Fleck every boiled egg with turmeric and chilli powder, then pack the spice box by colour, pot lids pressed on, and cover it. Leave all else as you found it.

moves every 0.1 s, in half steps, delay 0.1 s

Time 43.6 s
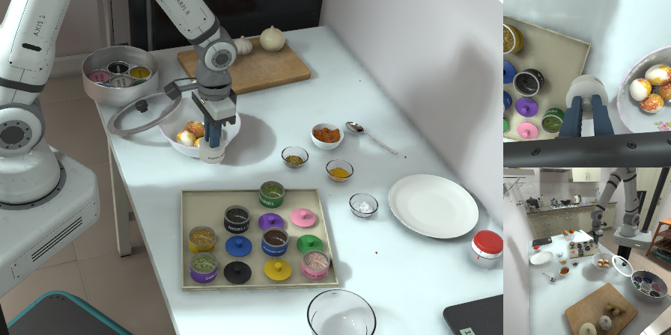C542 R497737528500600499452501588013e443604507

R439494591
R439498591
R437500591
R438500593
R440500593
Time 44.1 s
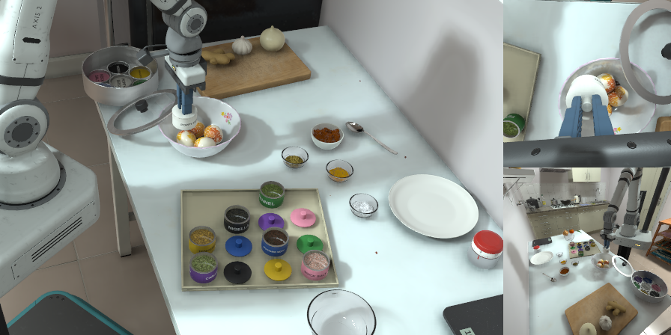C542 R479734555500600499452501588013e434603515

R440500593
R439500591
R440500593
R440500593
R440500593
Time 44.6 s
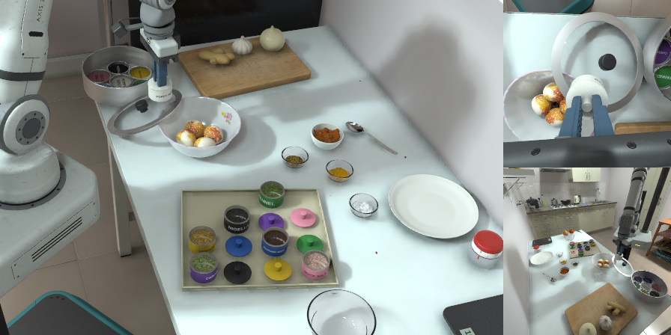C542 R462734579501600500452501587013e429605526

R440502593
R440502595
R440504593
R439508591
R441522589
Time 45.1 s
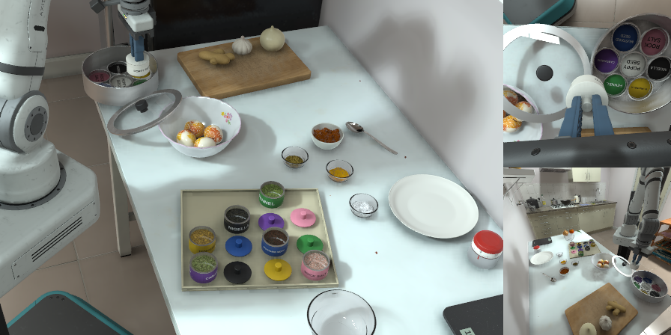C542 R448735601501600500452501588013e424610539

R445536584
R453544573
R463542557
R480526533
hold
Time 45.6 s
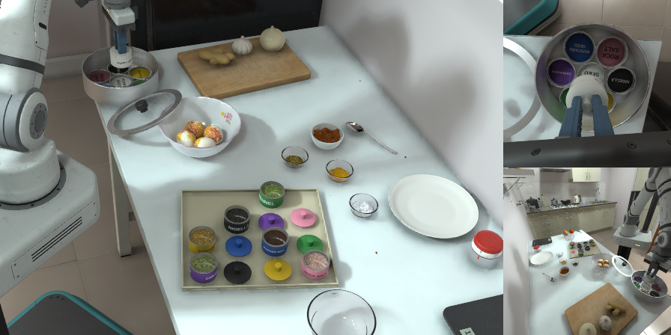C542 R433745622500600500452501587013e419620555

hold
hold
hold
hold
hold
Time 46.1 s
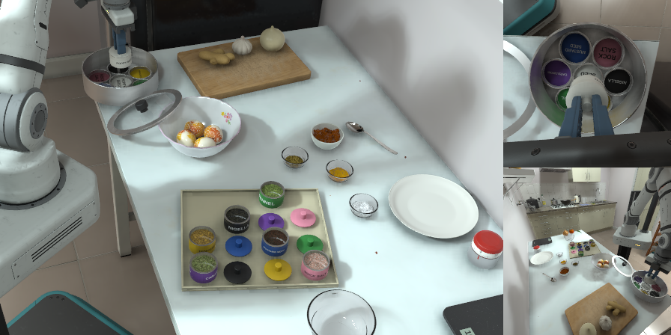C542 R433745623500600500452500588013e419621557

hold
hold
R498526498
R496552501
R498560500
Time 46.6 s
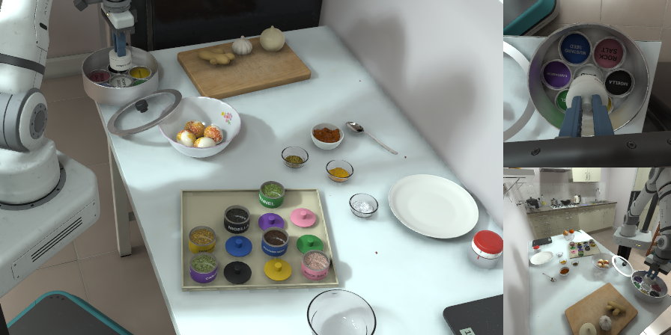C542 R433749622500600500452500588013e419622558

R500550500
R500536498
R500524500
R500516500
R500514500
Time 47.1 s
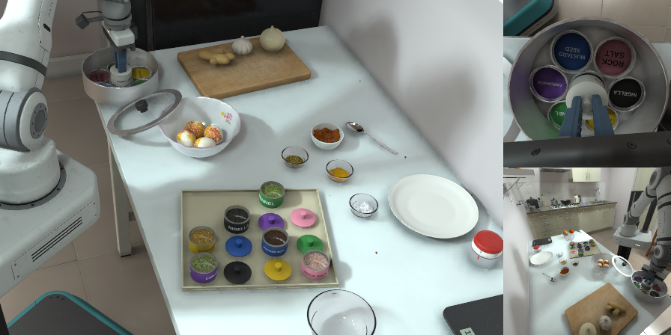C542 R433759623500600500452500588013e421628564

hold
hold
hold
hold
R500500500500500500513
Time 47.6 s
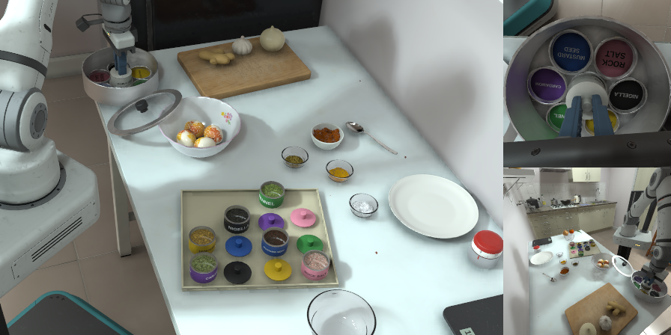C542 R433761623500600500452500587013e421629565

hold
hold
hold
R500492500
R500462500
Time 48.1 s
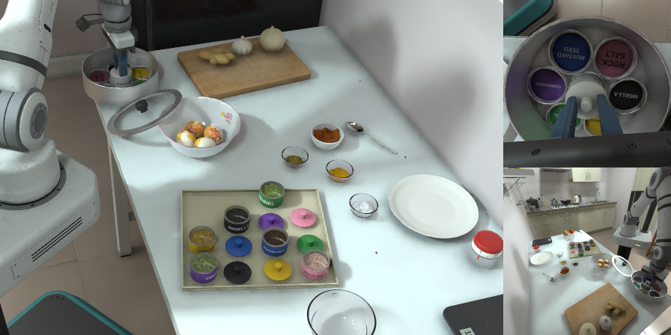C542 R433761623500600500452500588026e421629565

R502428498500500500505
R510410487
R522414471
R546446448
R565480425
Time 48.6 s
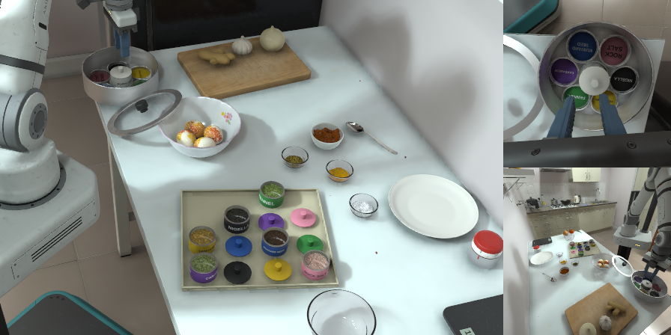C542 R436742619500600501452500587031e420619554

R574500416
R575502413
R573500414
R576500415
R575502413
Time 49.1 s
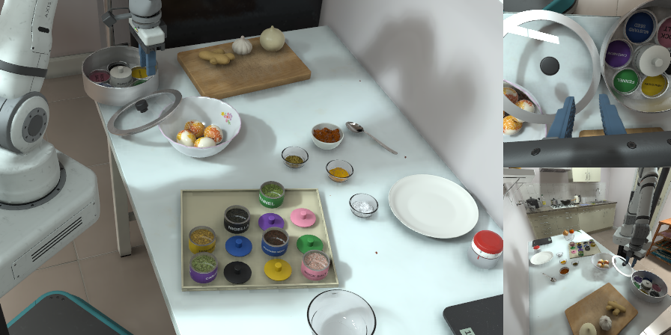C542 R456741596500600500452500588031e428612542

R575502413
R573502414
R574500416
R576500415
R576500415
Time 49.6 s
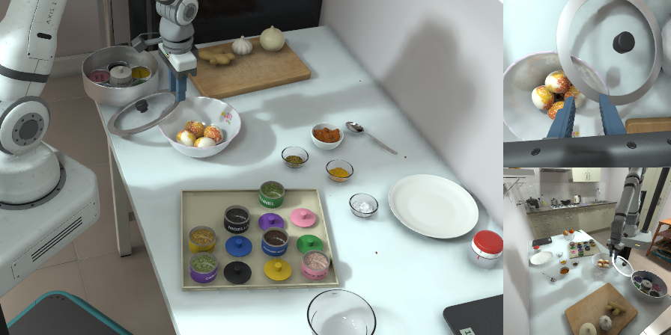C542 R476742573500600500452499588031e437609530

R576502415
R576502415
R576502415
R575502413
R575500413
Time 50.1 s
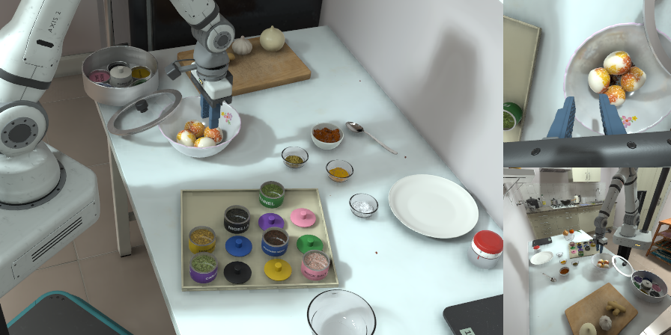C542 R496742550500600500452499587031e447609520

R576500415
R576502415
R578502415
R578502415
R576500415
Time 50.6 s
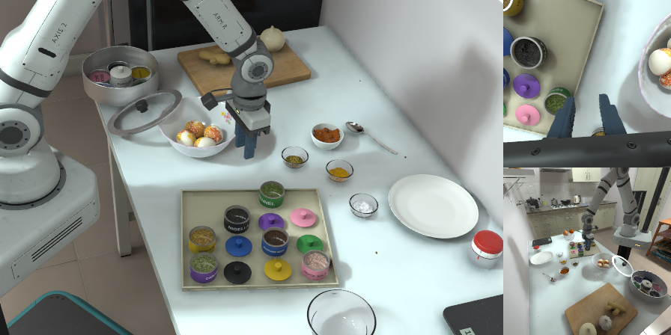C542 R516743527499600500452499588031e457612510

R576500415
R576502415
R576510415
R574522418
R568540422
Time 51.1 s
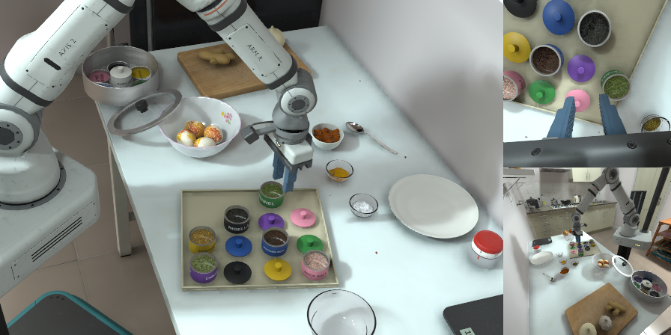C542 R537744504499600500452500587031e469619499

R563554429
R555558440
R542552452
R523532473
hold
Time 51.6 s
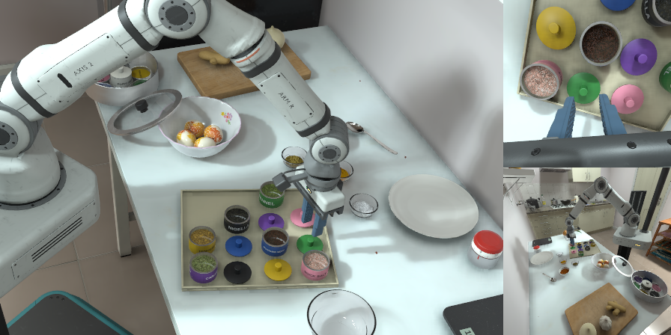C542 R551758488499600500452500588031e483632490

hold
R500500502
R500504500
R498518500
R496534501
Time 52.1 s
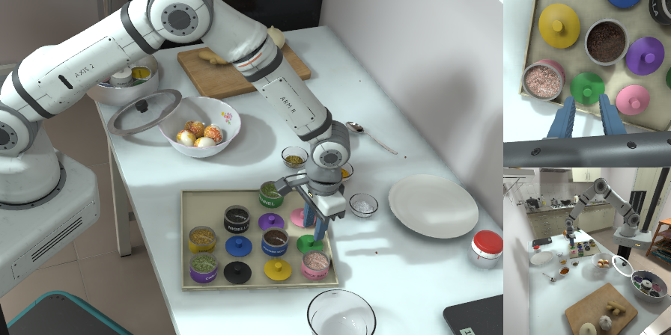C542 R551759488500600500452500588031e484634490

R498542500
R500538500
R500524500
hold
hold
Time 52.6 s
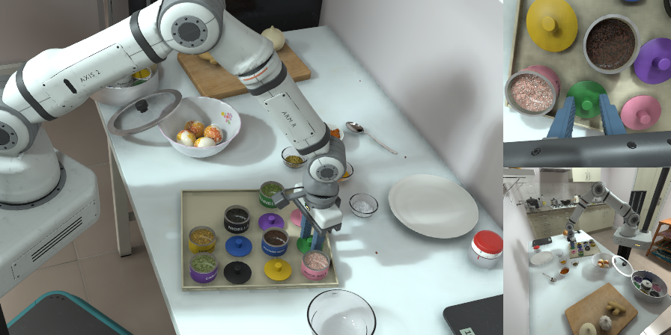C542 R551767488500600500452500588031e488639490

R500498500500502500470
hold
hold
hold
hold
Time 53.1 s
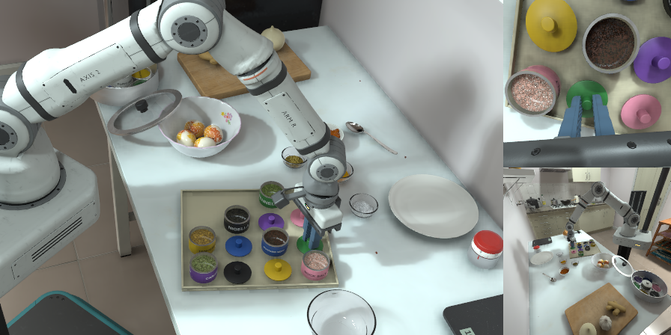C542 R551767488500600500452500588013e488639490

hold
R498494500
R498464500
R498430502
R490412517
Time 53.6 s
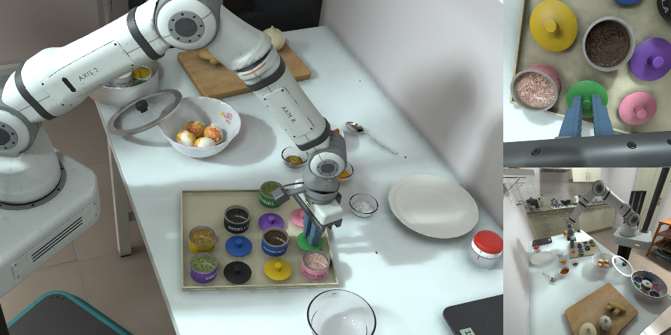C542 R551762488500600500452500588012e486637490

R477418539
R462444566
R449470585
R444486596
R444488596
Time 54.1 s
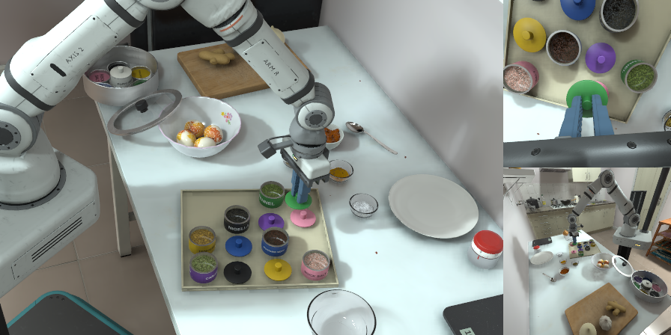C542 R542747503500600499452501588012e475624497

R451488585
R459488568
R477494539
hold
R500500500
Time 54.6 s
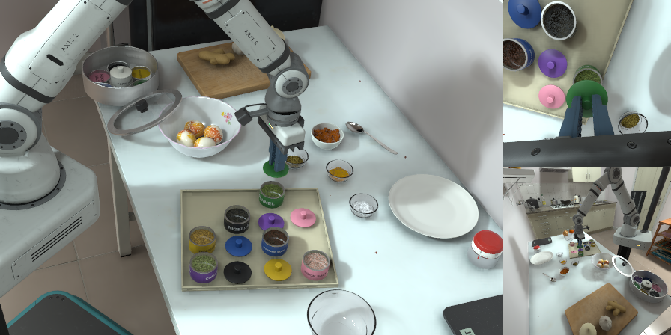C542 R531744521500600500452500588012e467619506

hold
R500504500
R500528500
R498552498
R498560498
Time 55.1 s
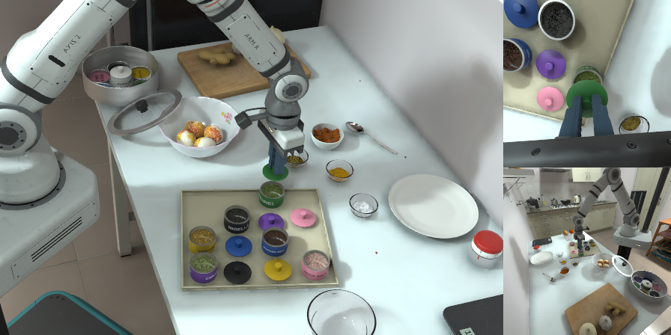C542 R531747521500600500452500588012e469620506

R498554498
R500540500
R500528500
R500530500
R500536500
